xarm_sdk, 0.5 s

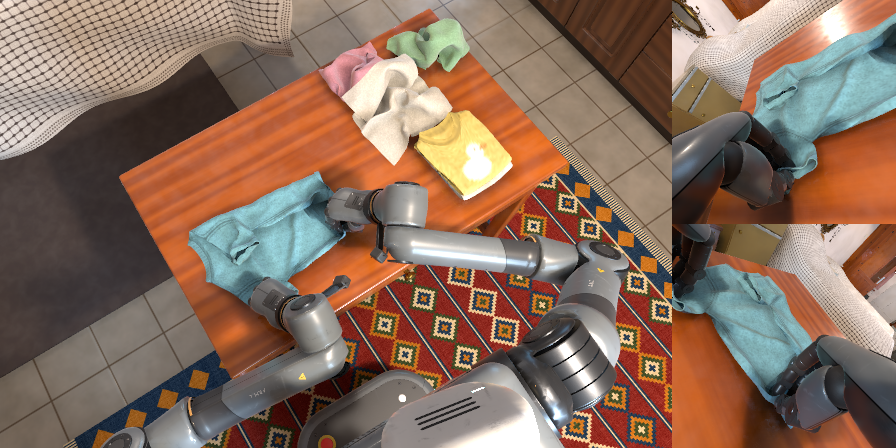R 482 -132 790, 0 -1 -100, 84 54 0, 0, tips 16 45 121, 24 57 124, 6 56 124, -13 52 121. L 408 56 777, -3 -2 -100, -90 -43 4, 0, tips 17 -45 120, 24 -56 124, 6 -56 123, -13 -53 121. Base. Camera 143 74 1834, 32 -17 -93, -50 -87 -1
right.set_servo_cartesian([481.9, -131.7, 790.2, -179.7, 0.5, 122.5])
right.set_gripper_position(0)
right.move_thumb(16.0, 44.7, 120.7)
right.move_index(24.4, 56.6, 124.1)
right.move_middle(5.6, 55.9, 123.9)
right.move_ring(-13.0, 51.9, 121.2)
left.set_servo_cartesian([408.2, 55.6, 776.6, 178.0, -0.1, -64.3])
left.set_gripper_position(0)
left.move_thumb(17.1, -44.5, 120.3)
left.move_index(24.3, -56.4, 123.9)
left.move_middle(5.6, -55.6, 123.1)
left.move_ring(-13.1, -53.0, 121.1)
base.move(0.0, 0.0, 0.0)

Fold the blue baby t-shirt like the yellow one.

right.set_servo_cartesian([482.2, -131.8, 791.0, -179.7, 0.5, 123.0])
right.move_thumb(20.3, 67.2, 109.2)
right.move_index(23.4, 38.8, 116.1)
right.move_middle(5.6, 47.5, 120.1)
right.move_ring(-13.2, 52.5, 121.1)
left.set_servo_cartesian([407.7, 55.8, 783.5, 178.5, -0.1, -65.4])
left.move_thumb(21.0, -68.8, 108.7)
left.move_index(22.4, -37.5, 116.2)
left.move_middle(5.6, -47.8, 119.6)
left.move_ring(-13.1, -51.4, 121.2)
